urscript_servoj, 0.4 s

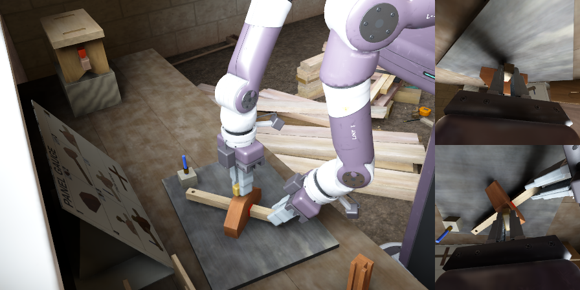R joints -18 51 37 59 0 32 2, 503 -45 102, 1 1 -100, -27 96 0, 15. L joints -14 73 11 107 -27 -49 -8, 449 15 46, 44 -47 -77, 73 69 0, 19. Torso joints 839. Base. Camera 742 563 676, -25 -78 -58, -93 36 -9
servoj([-0.3157, 0.8888, 0.6389, 1.0371, 0.0008, 0.5601, 0.0426]) # right
rq_move(216) # right
servoj([-0.2382, 1.2772, 0.1886, 1.8656, -0.4763, -0.8632, -0.1393]) # left
rq_move(204) # left
set_torso([0.839])
set_base([0.000, 0.000, 0.0000])

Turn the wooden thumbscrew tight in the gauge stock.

servoj([-0.3160, 0.8986, 0.6284, 1.0368, -0.0017, 0.5639, 0.8704]) # right
rq_move(254) # right
servoj([-0.2369, 1.2780, 0.1901, 1.8658, -0.4756, -0.8715, -0.1408]) # left
rq_move(255) # left
set_base([0.000, 0.000, 0.0002])
